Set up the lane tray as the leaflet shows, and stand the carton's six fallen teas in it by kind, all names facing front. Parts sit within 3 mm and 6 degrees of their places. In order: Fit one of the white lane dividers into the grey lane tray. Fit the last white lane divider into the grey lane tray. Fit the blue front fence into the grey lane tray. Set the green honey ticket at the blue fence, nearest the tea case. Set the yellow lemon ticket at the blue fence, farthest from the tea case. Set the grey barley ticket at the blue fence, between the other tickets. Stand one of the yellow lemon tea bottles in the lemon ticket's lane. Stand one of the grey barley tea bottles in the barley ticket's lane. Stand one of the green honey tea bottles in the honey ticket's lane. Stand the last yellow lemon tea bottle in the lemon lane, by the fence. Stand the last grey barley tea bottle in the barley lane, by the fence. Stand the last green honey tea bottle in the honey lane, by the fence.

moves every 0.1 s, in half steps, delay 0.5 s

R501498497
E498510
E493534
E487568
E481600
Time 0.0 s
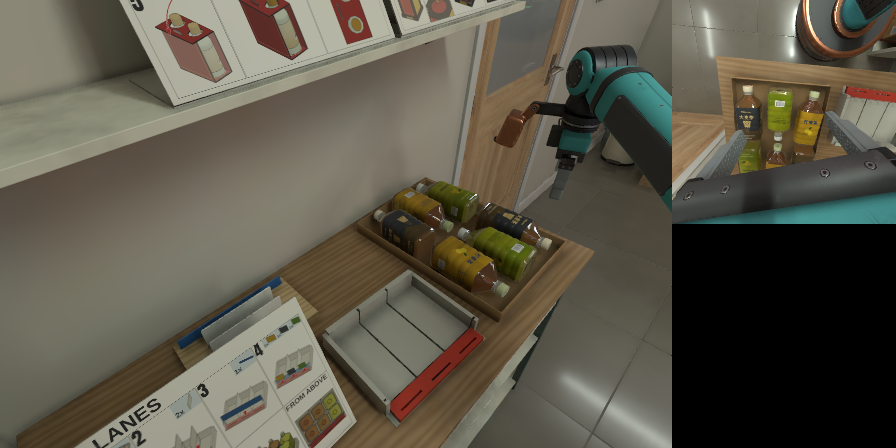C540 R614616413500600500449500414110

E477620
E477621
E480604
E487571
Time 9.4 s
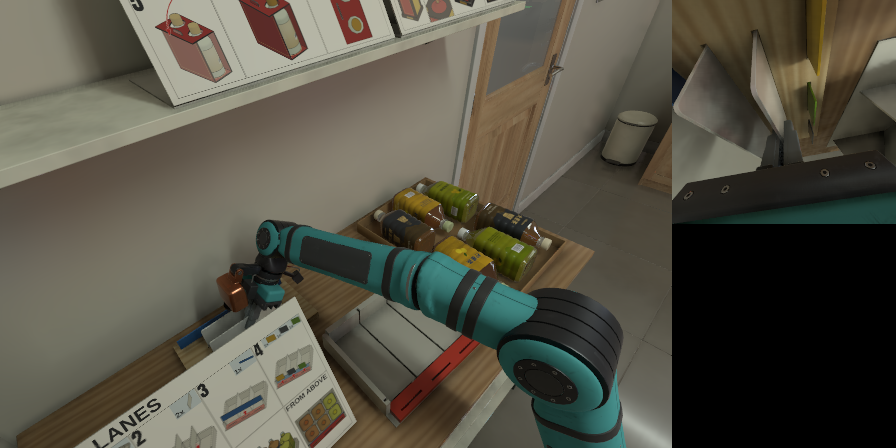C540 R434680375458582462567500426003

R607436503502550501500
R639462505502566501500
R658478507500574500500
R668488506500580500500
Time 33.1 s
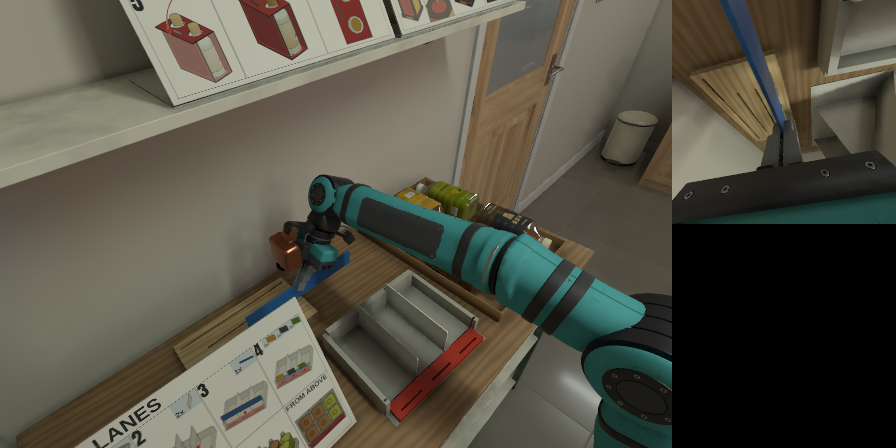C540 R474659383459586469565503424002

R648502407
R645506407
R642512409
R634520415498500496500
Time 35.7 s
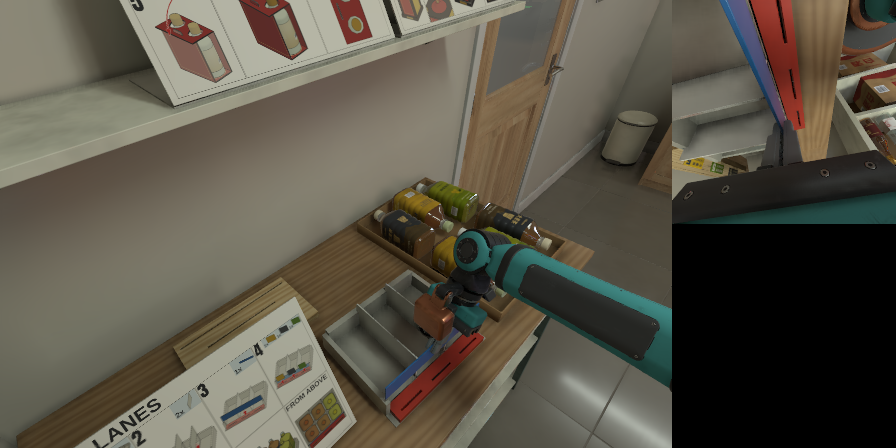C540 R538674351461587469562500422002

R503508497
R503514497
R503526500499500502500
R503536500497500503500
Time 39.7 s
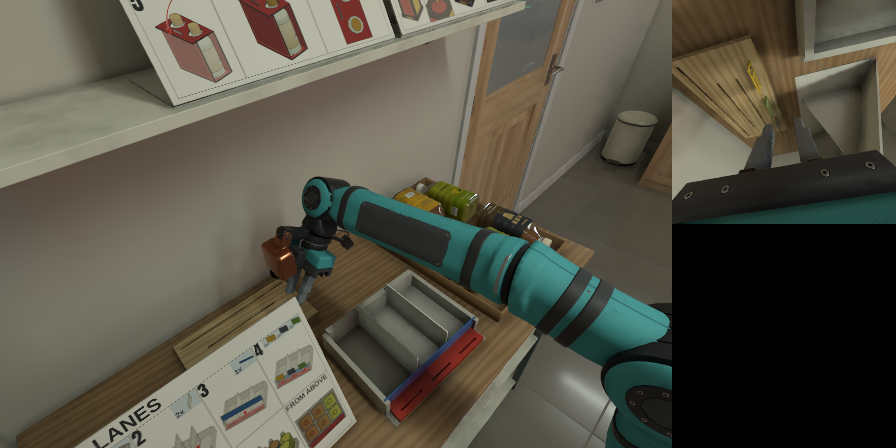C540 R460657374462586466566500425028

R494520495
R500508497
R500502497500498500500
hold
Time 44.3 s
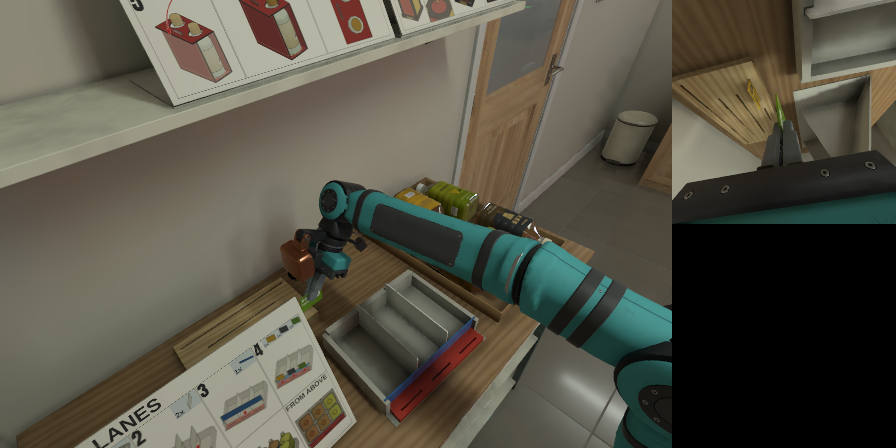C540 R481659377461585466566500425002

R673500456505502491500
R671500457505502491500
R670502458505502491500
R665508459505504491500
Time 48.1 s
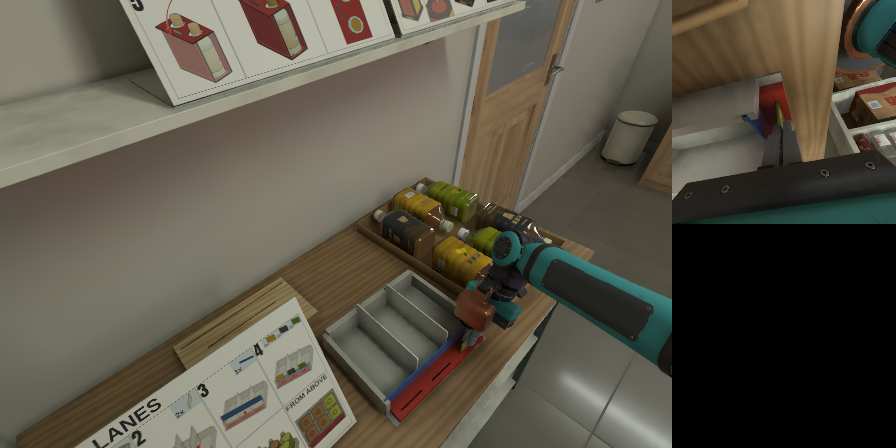C540 R562686362460586468563500422002

hold
R501492498
R501480498
R500460497
R496436499
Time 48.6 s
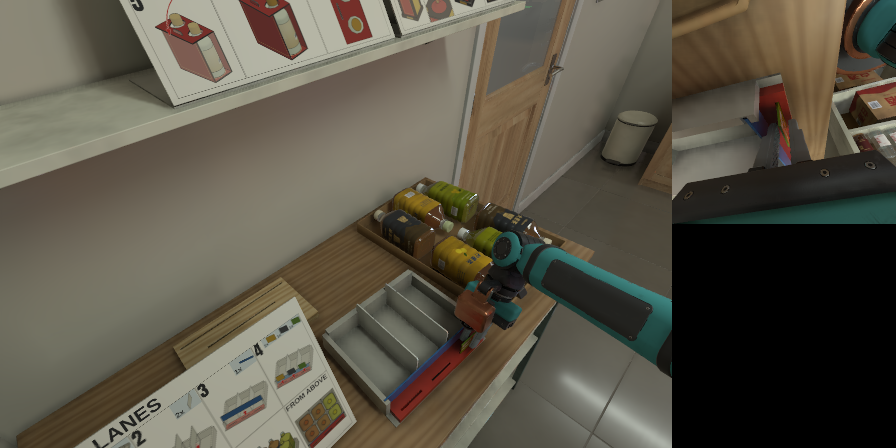C540 R562687362460586468563500422015

R480418502501500498504
R458406507
R428408514501498498510
R395414519501498498500
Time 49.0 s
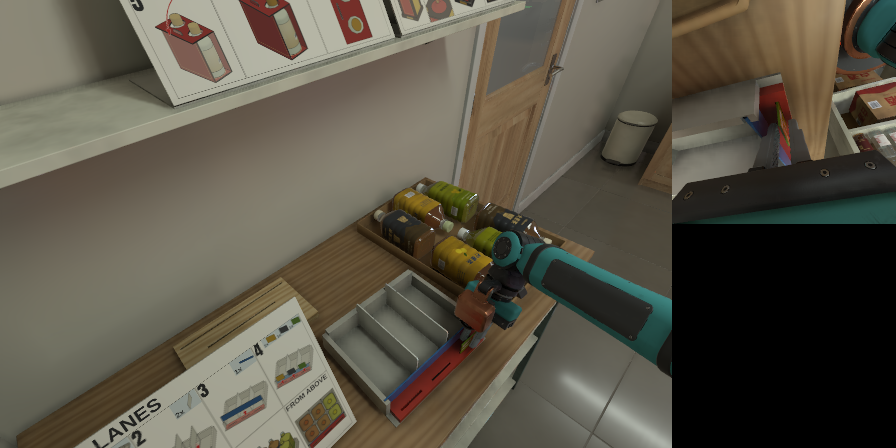C540 R562685362460586468563500422015

R369428526504498498503
R351444528504498498500
R341462530504498498500
R337478532503498497500
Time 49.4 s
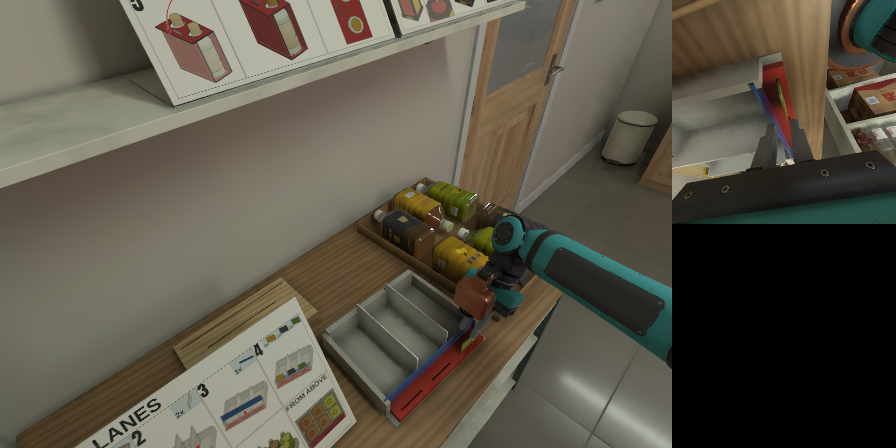C540 R558672363461586468563500422026

R334488531503498497500
R333496532504498498500
R331498530504498498500
R329502531504498498500
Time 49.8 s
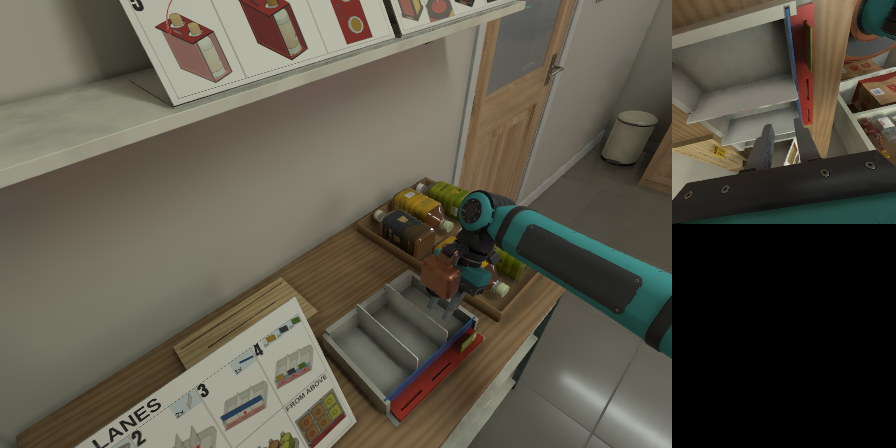C540 R537661367463588469564500423028

R332508530504498498500
R334518531504498498500
R339530530504498498500
R348542529
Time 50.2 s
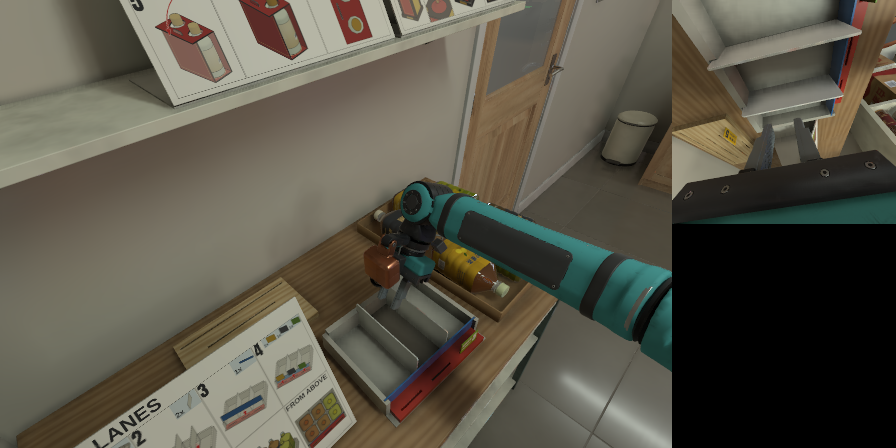C540 R511659373466589470565499424028

R367552524503498500500
R395554519503498500500
R430548513
R462538506
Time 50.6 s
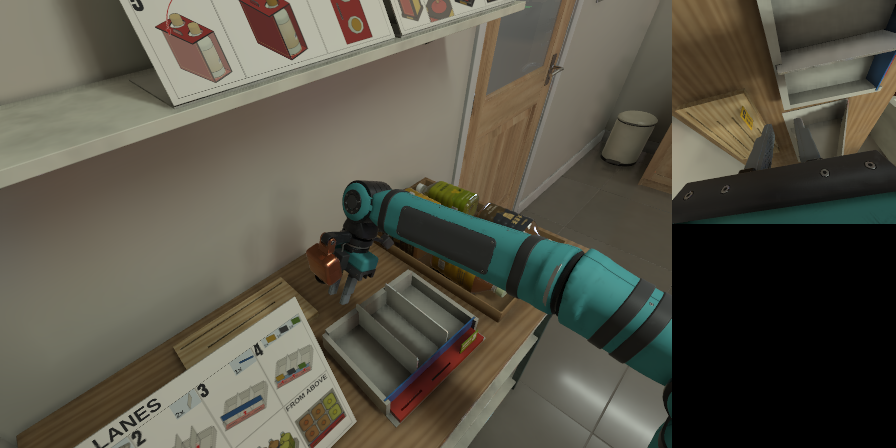C540 R483661378468591472566499425028

R485524502
hold
hold
hold
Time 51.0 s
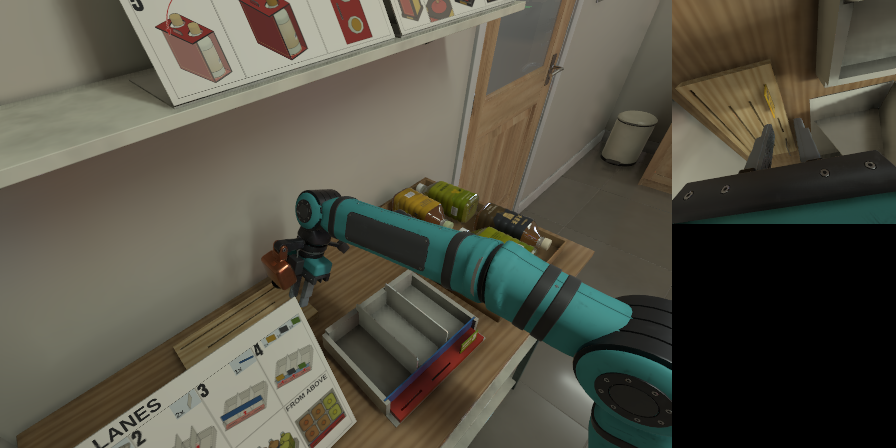C540 R462669382470591473567499425028

hold
R501504499
R501512499
R501528499
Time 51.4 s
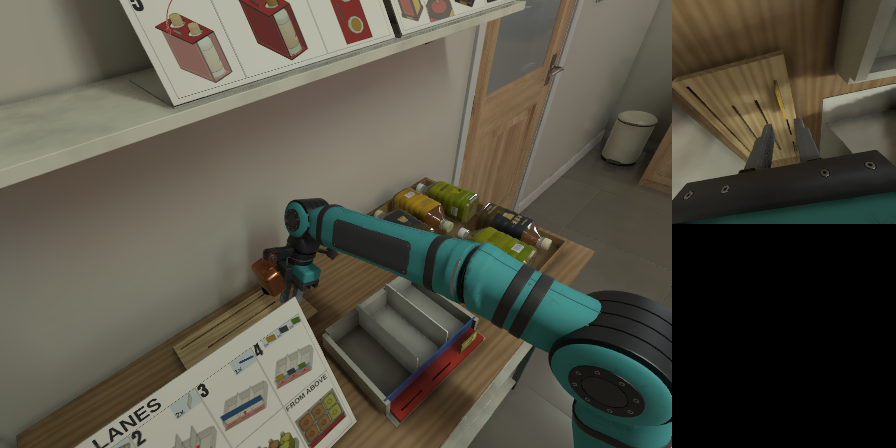C540 R459674383470591473567500425028

R503540497
R503550497
R501552499
R501542499
R501530499
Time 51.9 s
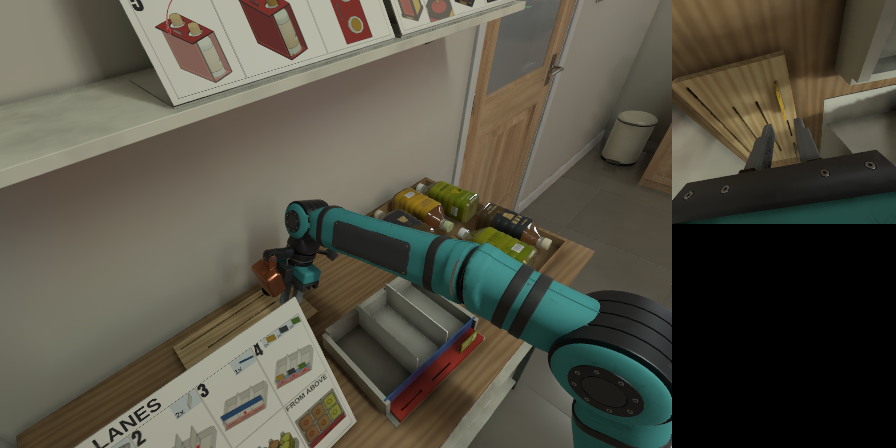C540 R459675383470591473567500425028

R501514499
hold
hold
R500498497500500500472
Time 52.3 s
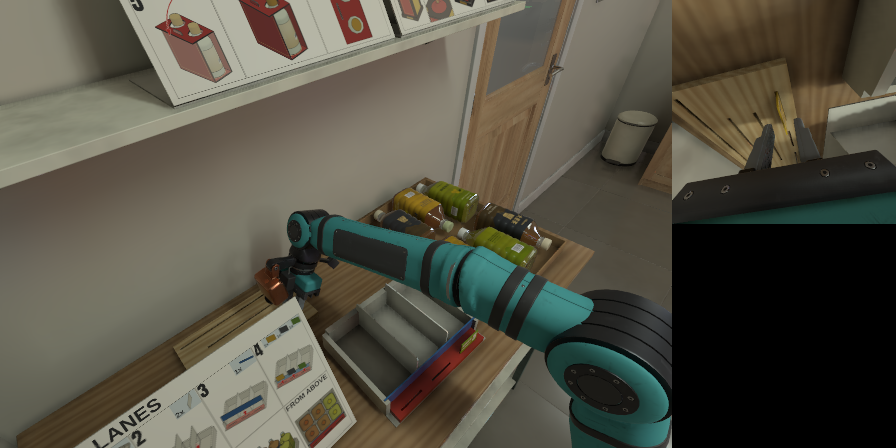C540 R459683383470591473567500425028

hold
hold
hold
hold
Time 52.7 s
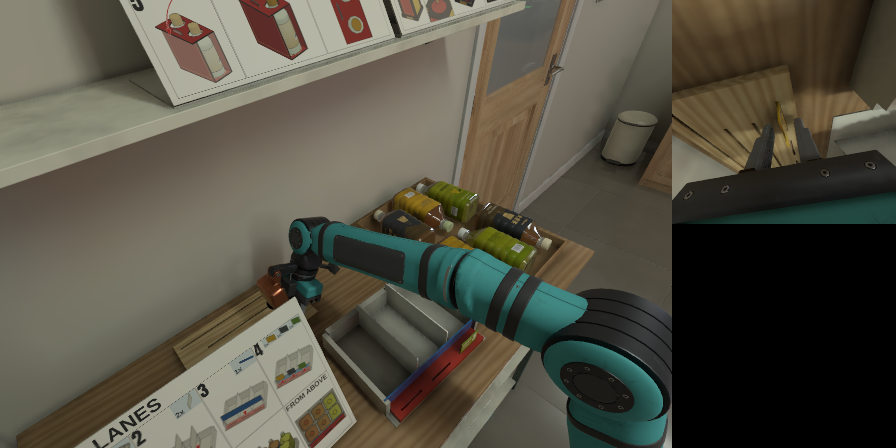C540 R459686383470591473567500425028

hold
hold
hold
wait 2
R501490499
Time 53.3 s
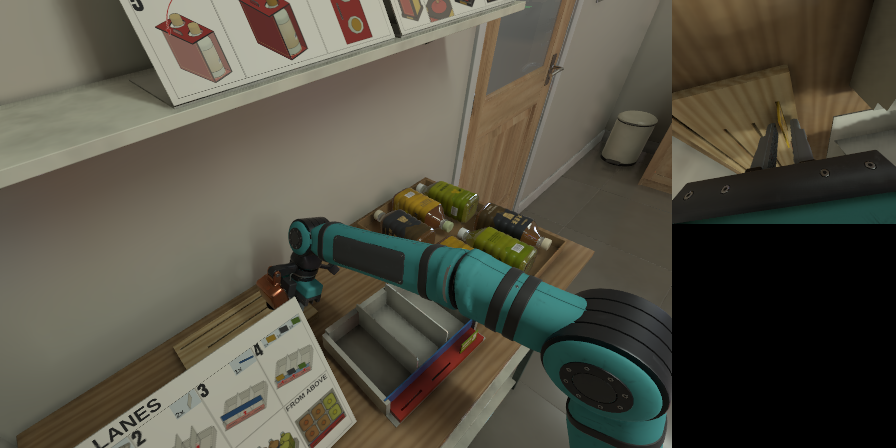C540 R459686383470591473567500425002

R501480499
R503456497
R504432496
R518408492
R536396487501500499500
R571400475503502497500
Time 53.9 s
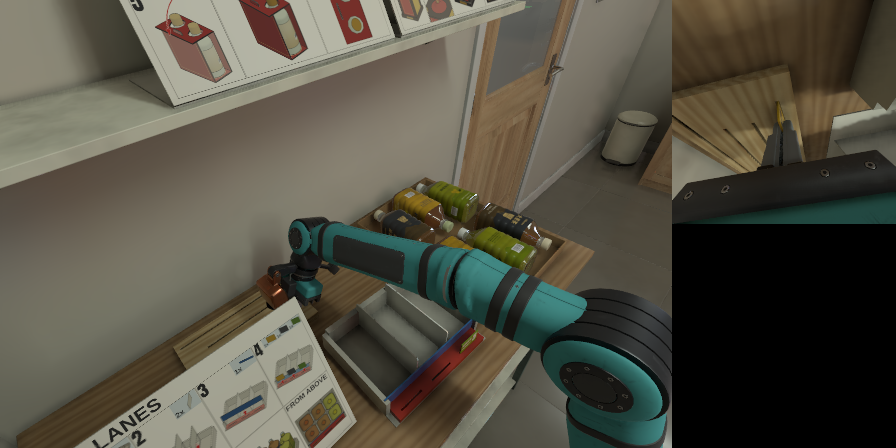C540 R459685383470591473567500425002

R603414463
R633438450504502496500
R651456444504502496500
R656474434505502494500
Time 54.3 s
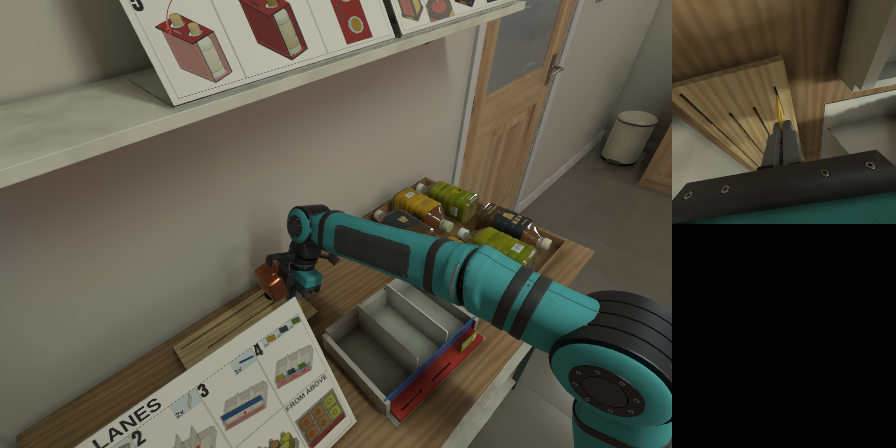C540 R461673382470591473567500425002

R655486429505502494500
R642494412505502494500
R630502395504502493500
R614512376504504493500
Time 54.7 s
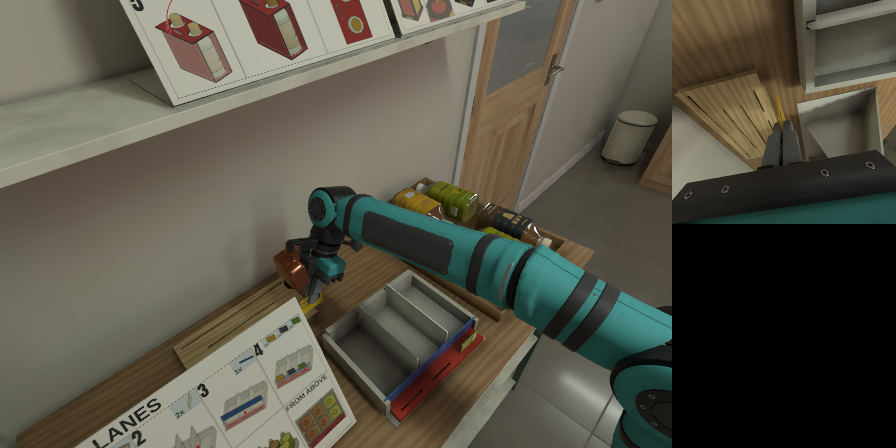C540 R480662376471592475566500425002

R602522364
R592538363504502495500
R584552370504502495500
R568564395504502495500
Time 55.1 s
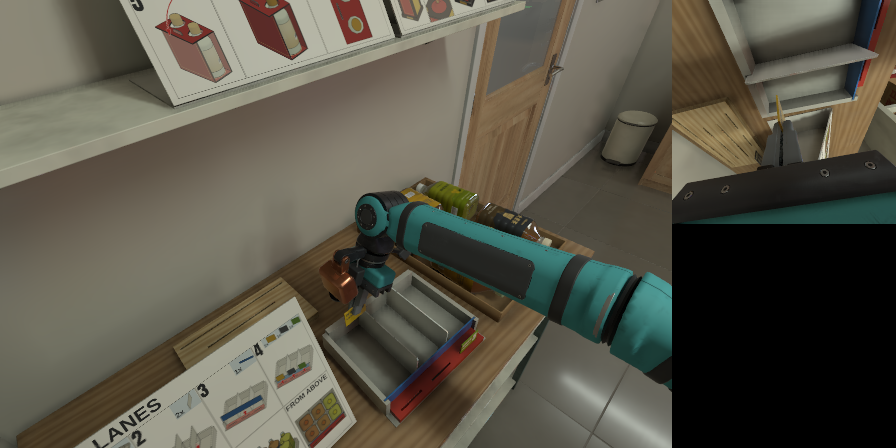C540 R504660363473594478565501424002

R549570421
R527566457
R509558482500500497500
R501540498
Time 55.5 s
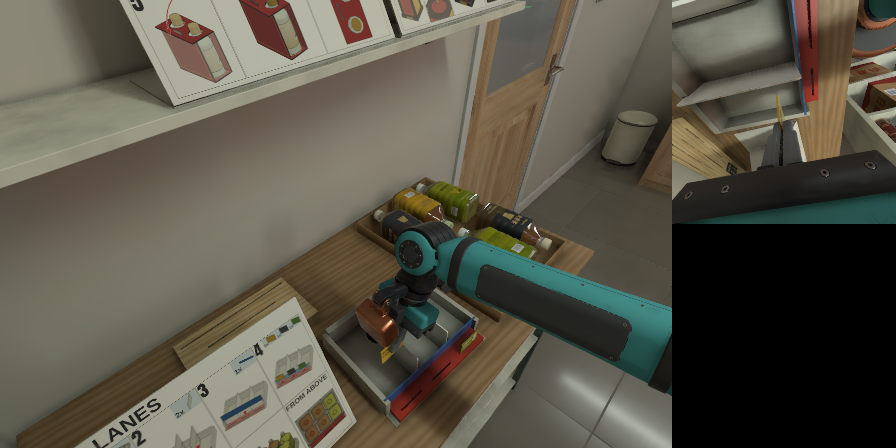C540 R519665341475595481563501423002

R499524502
hold
hold
R501500498
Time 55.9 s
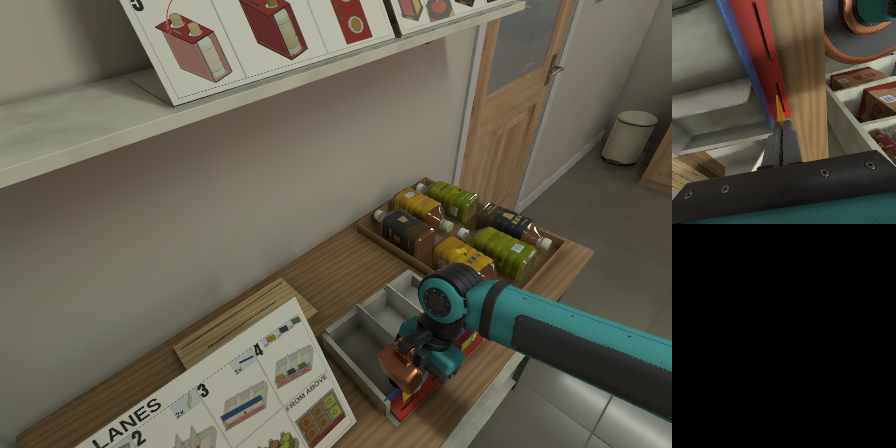C540 R525677331477596482563501422002

hold
hold
hold
hold
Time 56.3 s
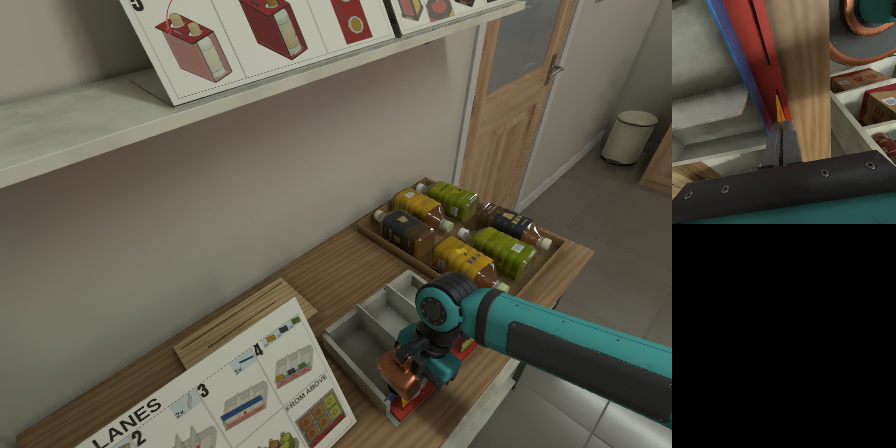C540 R525680332477596482563500422002

R502500501
R502502501
R502506501
R501508498
R501510498
R501510498
R500508497
R498506496
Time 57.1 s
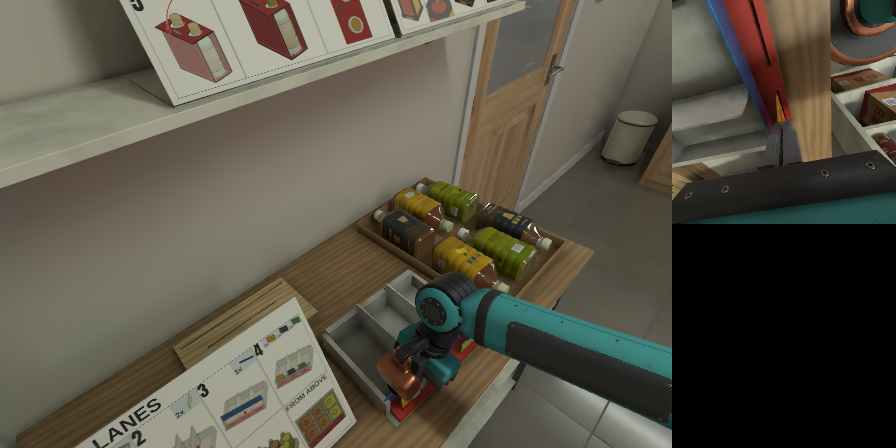C540 R525681332477596482563500422002

R498506496496500505500
R500506500494500508500
R502506501490500512500
R503508503490500512500
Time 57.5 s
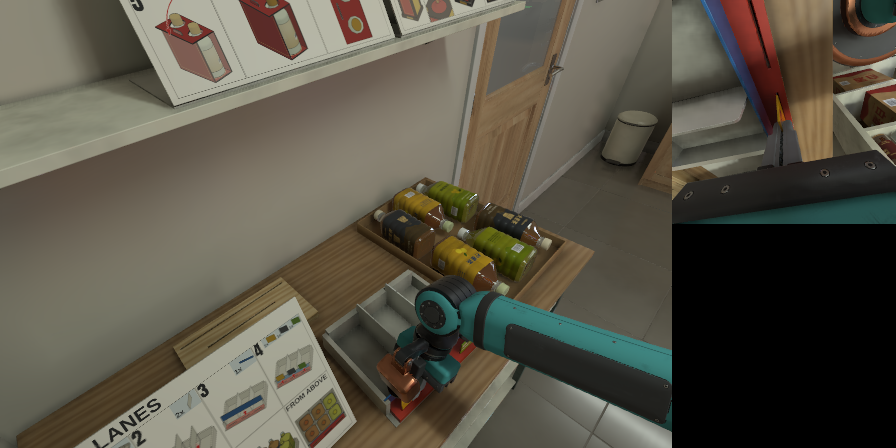C540 R525683332477596482563500422002

R504510501490500512500
R504512501492500509500
R503512500
R503510500
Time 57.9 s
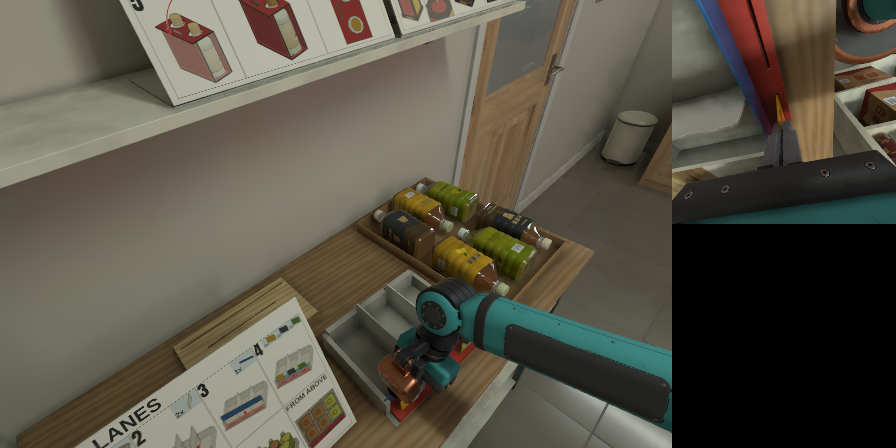C540 R525684332473594478563500422002

hold
hold
R501502498
hold
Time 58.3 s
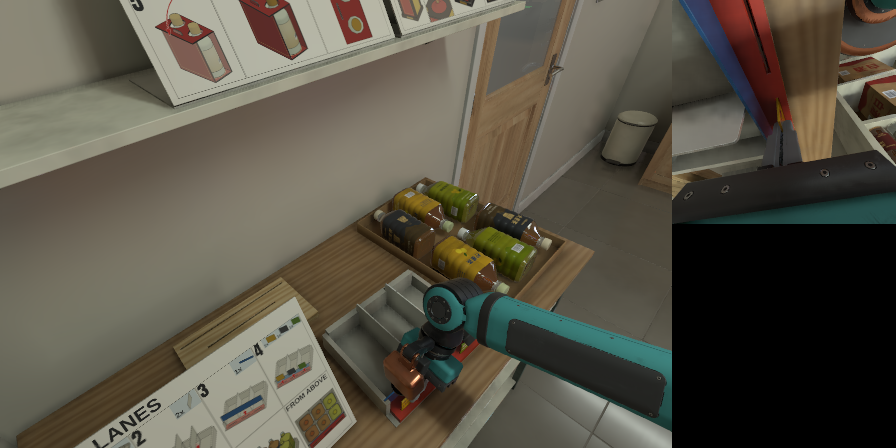C540 R525686332469592475563500422002

R501502498500500500500
hold
hold
R501502498500500500513
hold
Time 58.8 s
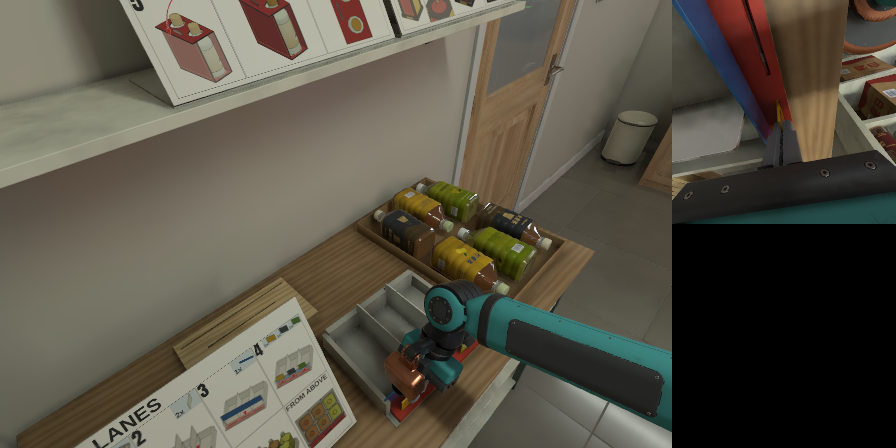C540 R525686332468591474563500422002

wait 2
R504492498
R503482500
R500462500
R497440500
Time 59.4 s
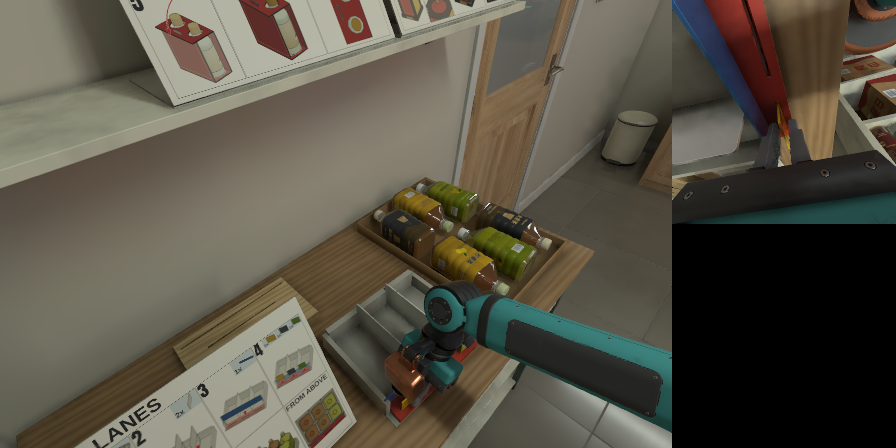C540 R525687332468591474563500422015

R484426510499500502503
R466424524496500505500
R436438544492498509509
R406458563489498514500
R385476579486496517500
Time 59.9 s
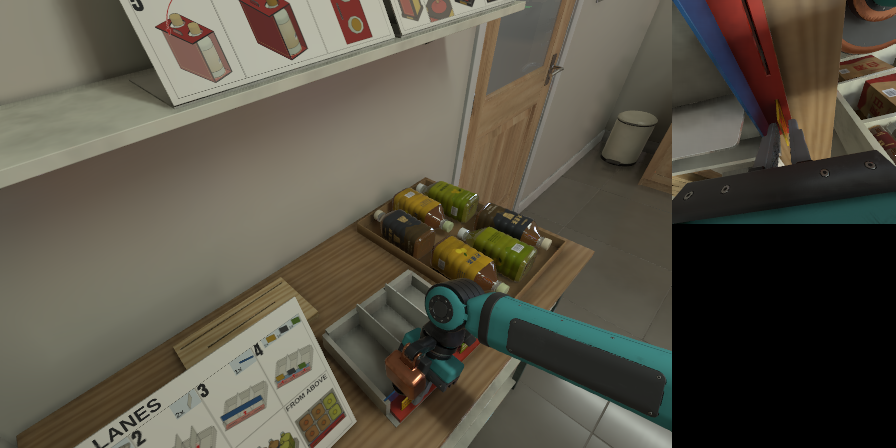C540 R525684332468591474563500422015

R369486587485498519500
R364490593485496519500
R362490593485498521500
R360492594485496521503
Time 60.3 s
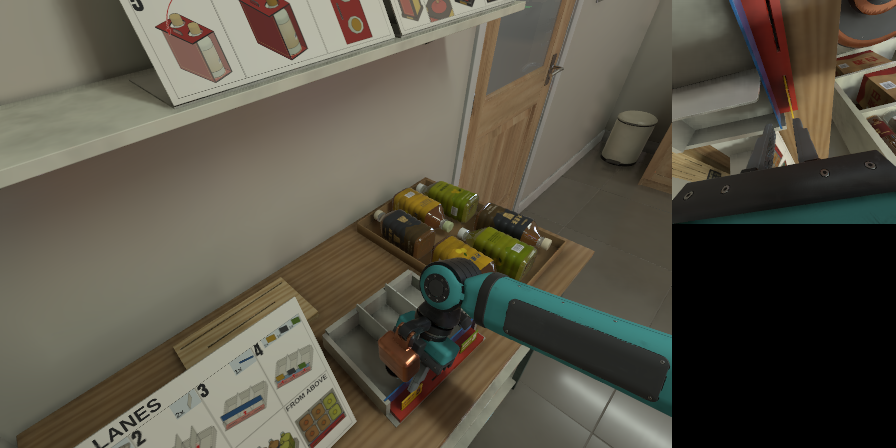C540 R519672337466590472563500422026

R361492595485498521500
R361492591486498520500
R361492586486498517500
R364492564489498512500
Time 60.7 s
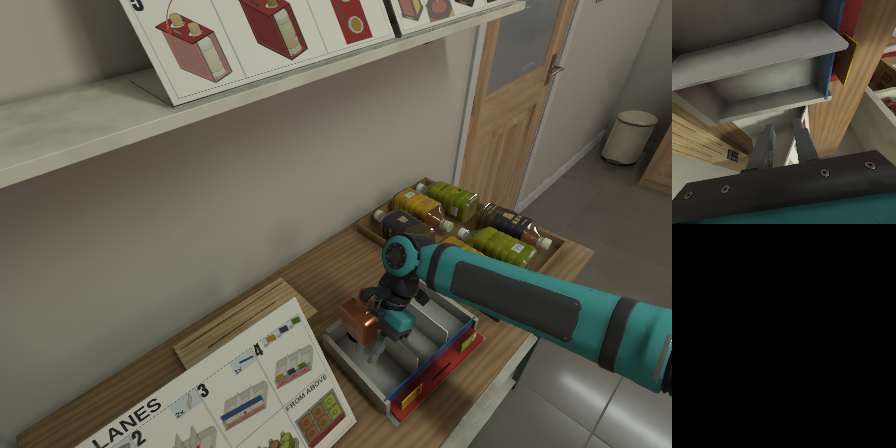C540 R498670351458584464565499424026

R363494534494498510500
R365494492
R364494451
R367496423
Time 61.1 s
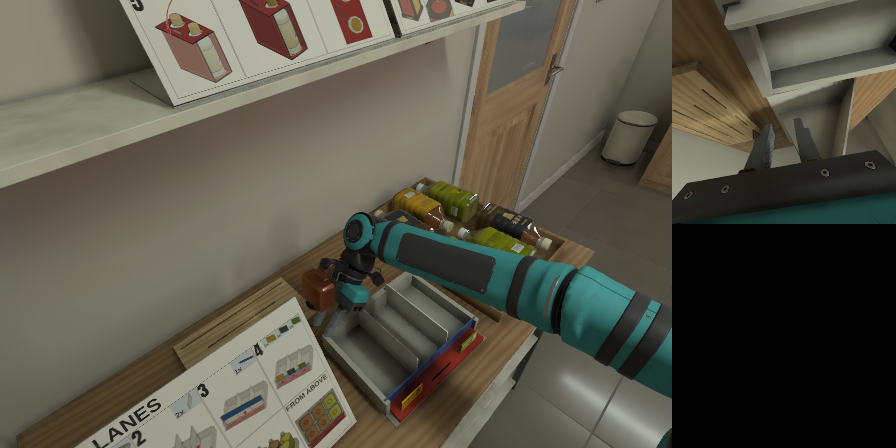C540 R475669366451575456566500425029

R374500410
R391506418
R416514432
R445518453
